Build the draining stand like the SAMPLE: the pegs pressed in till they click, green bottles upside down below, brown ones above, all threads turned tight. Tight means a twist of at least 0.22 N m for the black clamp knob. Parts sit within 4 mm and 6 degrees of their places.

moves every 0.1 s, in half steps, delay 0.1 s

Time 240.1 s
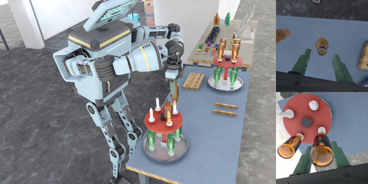C533 R528661488500600500547500588041e452615478 L541715592500600500557500582050e548645667

R500556500 L502548500
R500524500 L500538500
L498520501
hold
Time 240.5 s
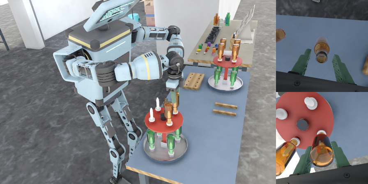C533 R528672488500600501547499588041e451619477 L541724592500600500557500582050e548649666

hold
R499504498498498501519 L502500499500500500460
L502500499500500500460
R500502500500500500500 L500500498500500500460
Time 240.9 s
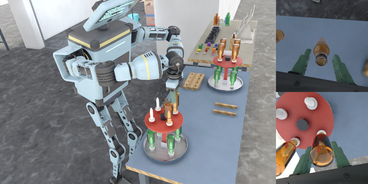C533 R528673488500600500546500589048e451620477 L541725592500600500557500582050e548650666

L500500500500500500465
hold
hold
R500496500 L500494500
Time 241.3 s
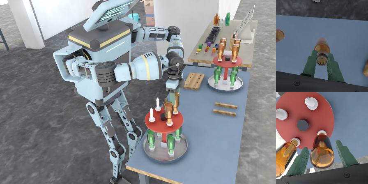C533 R528673488500600500546500589060e451620477 L541725592500600500557500582023e548650666

R500470500 L500470500
R500440502500500498506 L500438500498500500500
R501428504510502492500 L496414499490500508500
R501434504520502486500 L492406498482500516500
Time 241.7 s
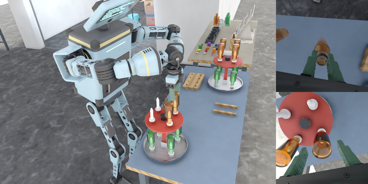C533 R528664488502600501546498589066e451617477 L541716592499600498557502582023e548647667

R501440504525502481500 L492404498475502519500
R502442507528504480500 L490404498472502520500
R500444508529504480500e466496477 L490404498472500522500
R498444510530502479500e464498477 L488404497470500521500
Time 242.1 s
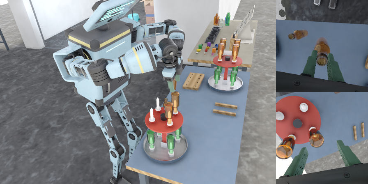C533 R528651489516597520547475585066e446615473 L539695592484597480556526579023e544640678

R498442508530502479500e466504477 L489406493470500521500
R496446507531504481500e470510478 L489412485472502522500
R497446505531504481500e472512479 L490422467472502524500
R499440506530502479500 L491430446470500521500
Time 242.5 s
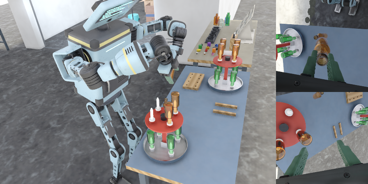C533 R528638491531586541543449574066e439615468 L537674589469586459550551570023e539635686

R496444507530502479500 L490440430470500521500
R490448508531502481500 L491444418470500521500e525504459
R482458506531502481500 L492448416472500522500e526504453
R472466505531502481500 L492448414470500521500e526510451
